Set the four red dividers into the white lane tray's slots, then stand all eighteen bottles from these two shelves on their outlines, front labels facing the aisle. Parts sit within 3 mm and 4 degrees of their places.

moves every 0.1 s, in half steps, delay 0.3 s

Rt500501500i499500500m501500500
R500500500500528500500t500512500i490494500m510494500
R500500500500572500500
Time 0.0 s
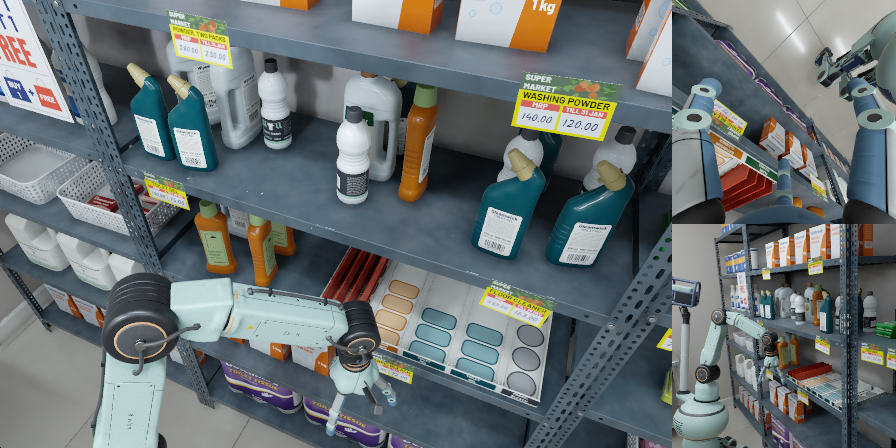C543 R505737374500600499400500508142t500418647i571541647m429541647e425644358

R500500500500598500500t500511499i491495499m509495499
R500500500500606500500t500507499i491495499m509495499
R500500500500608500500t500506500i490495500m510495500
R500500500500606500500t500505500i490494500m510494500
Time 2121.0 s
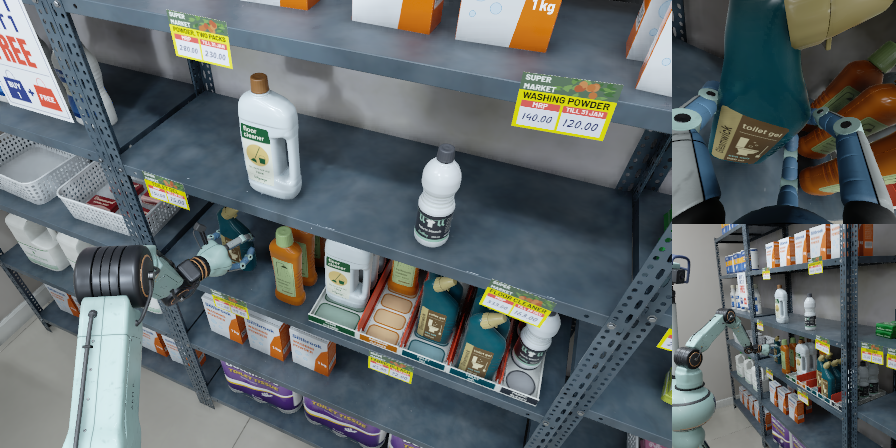C543 R434730480553525581584501445074t500422645i519520648m482522648e408644379

R554494415500500500500
R561494424
R572494433
R583494439
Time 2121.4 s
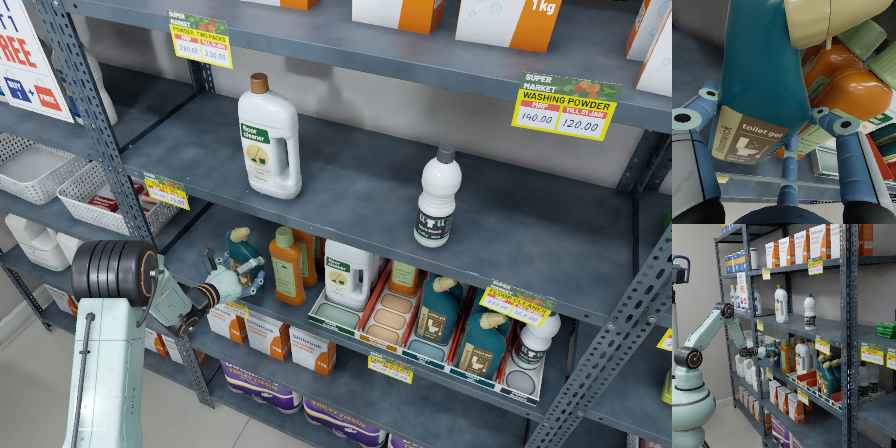C543 R444729459552526581584500446073t500422645i519520648m482522648e414635372

R588492445
R590492450502500502500
R585492455
R579492458
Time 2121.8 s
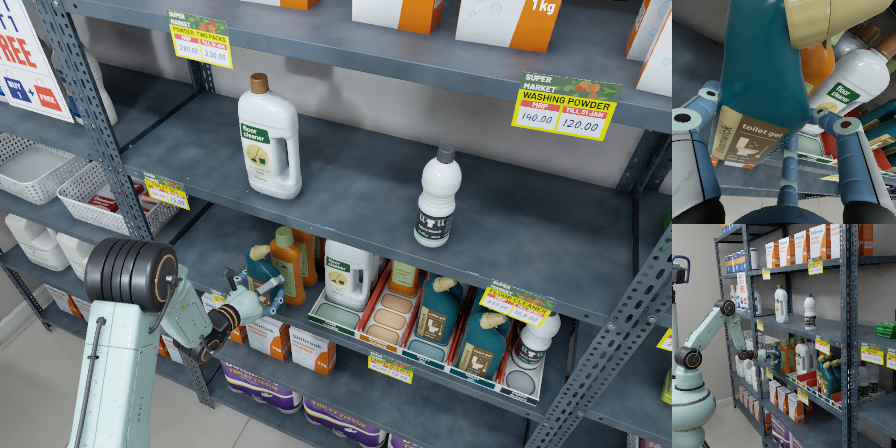C543 R459729443552526582584500446073t500422645i519520648m482522648e425630367

R581492459
R585490457
R591488458
R591486458
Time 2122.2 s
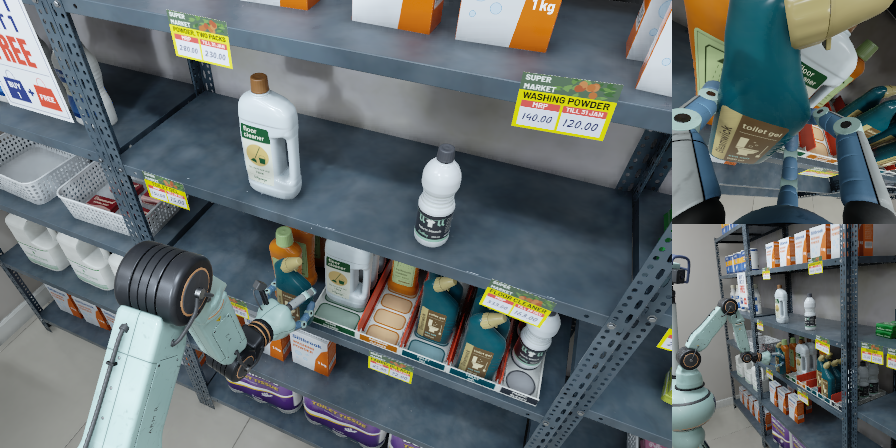C543 R478727433551526582585501447073t500422645i519520648m482522648e438628361

R587486461
R578486464
R574486470
R573488474
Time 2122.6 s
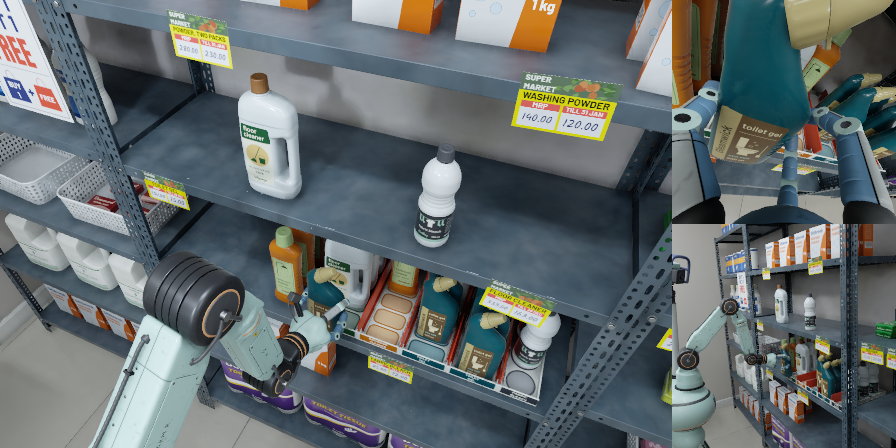C543 R498725424551526582585501447073t500422645i519520648m482522648e450626353

R573488476
R575488478
R579488480
R582490483
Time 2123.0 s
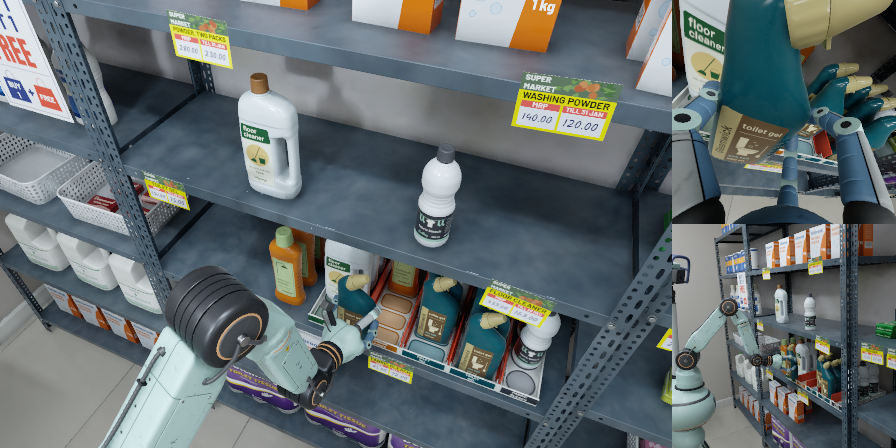C543 R515723417551526582585501447073t500422646i519520648m482522648e459626346

R582492485
R578496486502502500500
R572502490
R567508495
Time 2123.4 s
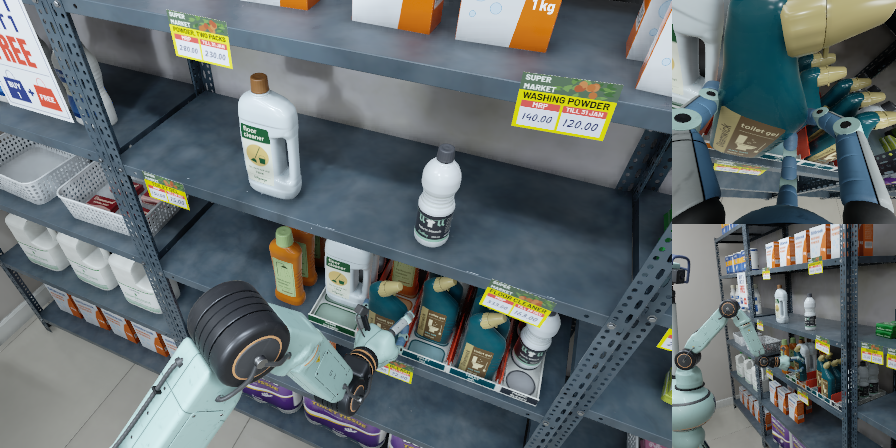C543 R532721412552526582585500447072t500422646i518520648m483520647e466628341

R559518498
R548524503
R533532510500502500500
R518526516
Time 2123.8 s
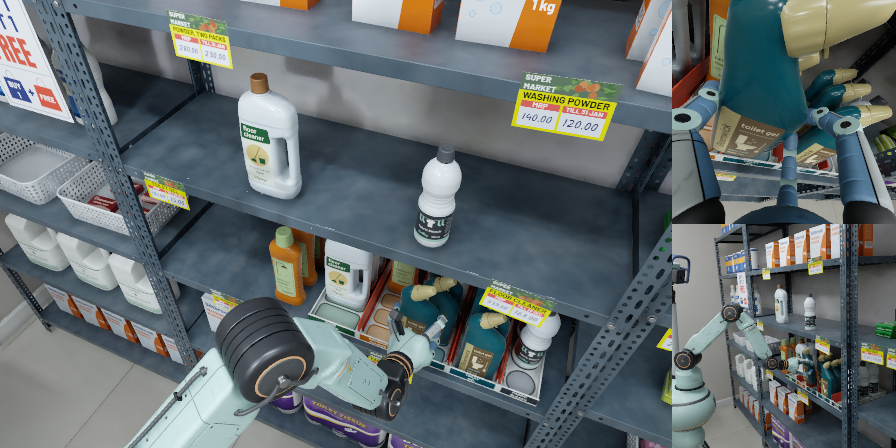C543 R549722410552526581584500446072t500422645i518520648m483520647e474633338

R505514513
R500502504
hold
hold
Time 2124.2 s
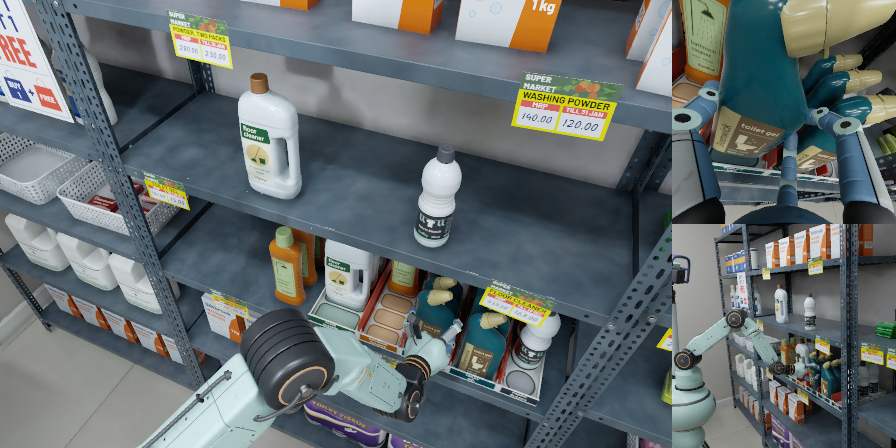C543 R557728412553526581584500446072t500422645i518520648m483520647e480641340

hold
hold
hold
R502506500498498502500
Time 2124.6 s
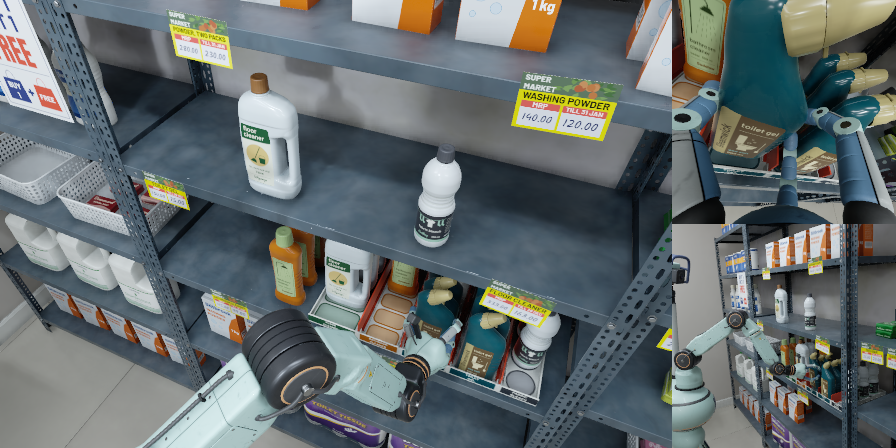C543 R557729413553526581584500445072t500422645i518520648m483520647e480642341

R504514500494496501500
R504518500494496501500
R502518502494496501500
R500518500496496502500
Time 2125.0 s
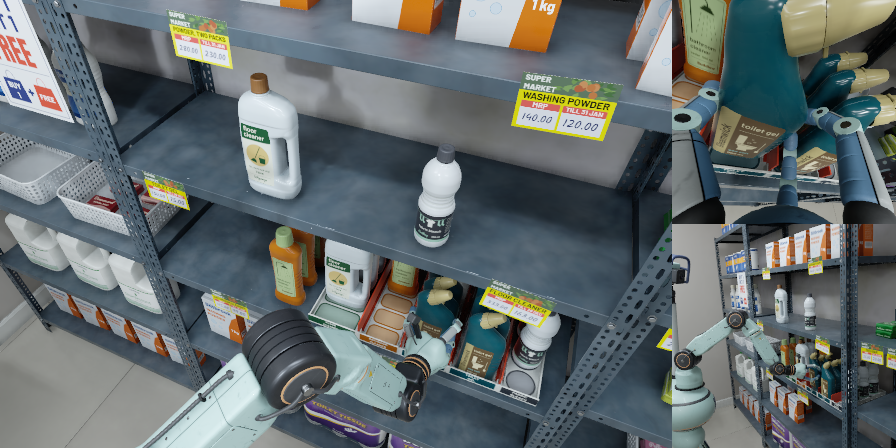C543 R558729413552527581584500446072t500422645i518520648m483520647e480642341

R500514498498498502500
R500506498
hold
hold
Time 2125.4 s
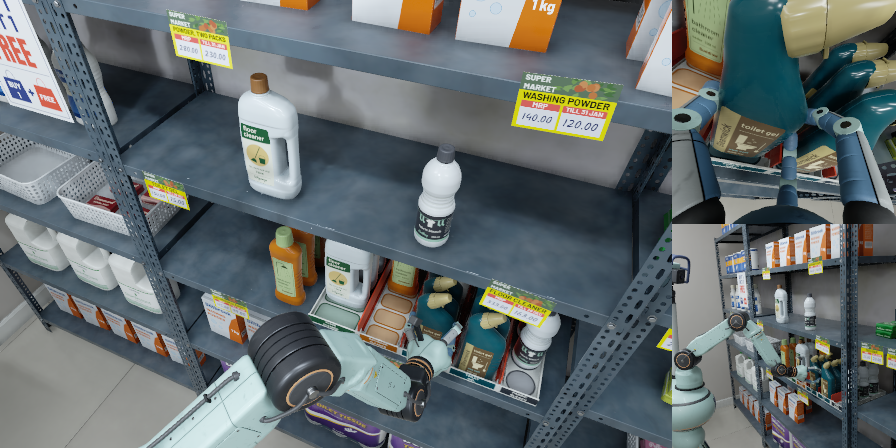C543 R558734413550531581586498449072t500422645i518520648m483520647e482644341

hold
hold
hold
hold
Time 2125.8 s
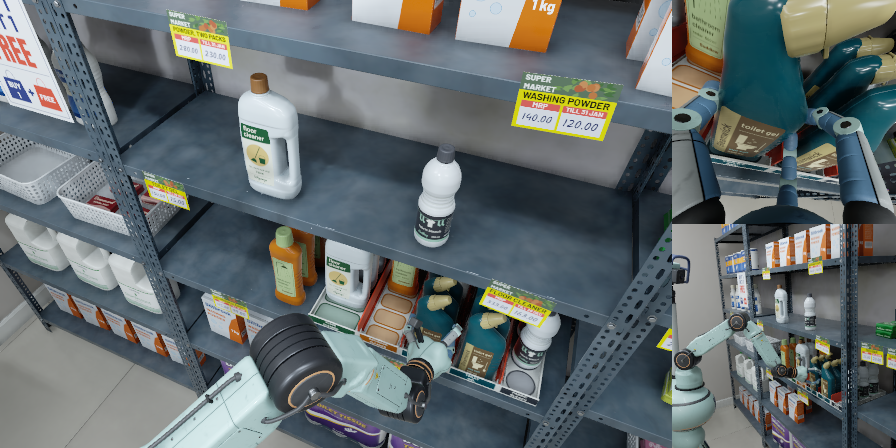C543 R558735413549532581586498449072t500422645i518520648m483520647e482645341

R498498498500500502500
R498496498498500502500
R498494498496500502500
R498494500
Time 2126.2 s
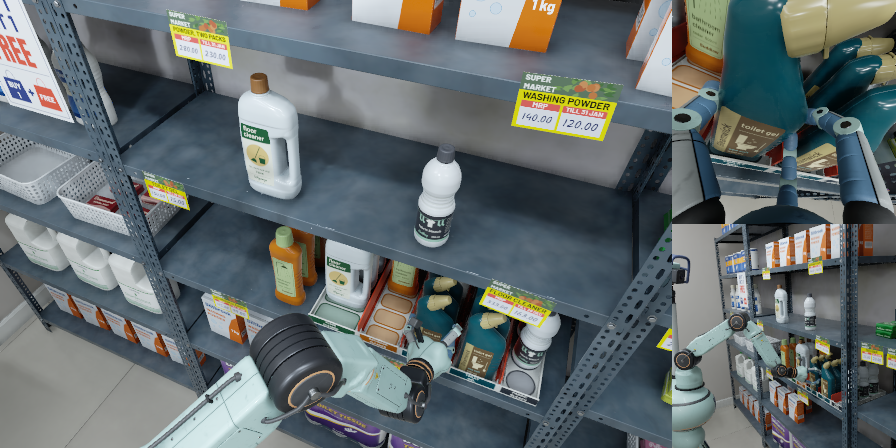C543 R558735413549532581586498449072t500422645i518520648m483520647e482645341

hold
hold
R500496500500500500500
hold
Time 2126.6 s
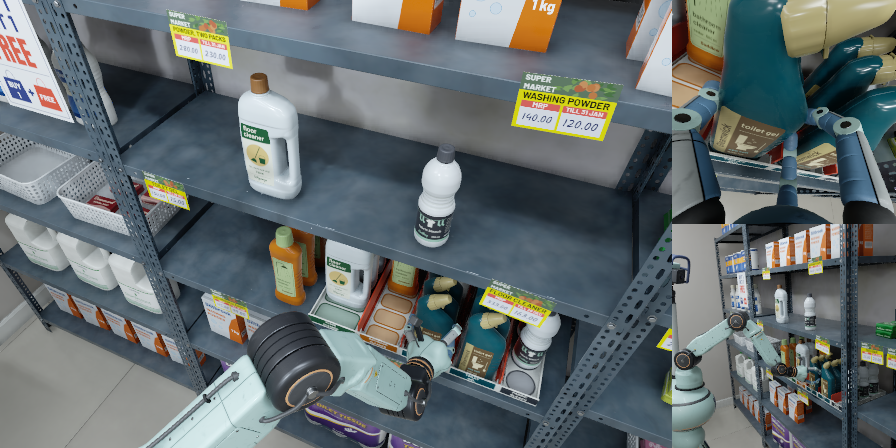C543 R558735413549534580586497449072t500422645i518520648m483520647e481644341

hold
R500500498
R500500500500500500500
R500500500
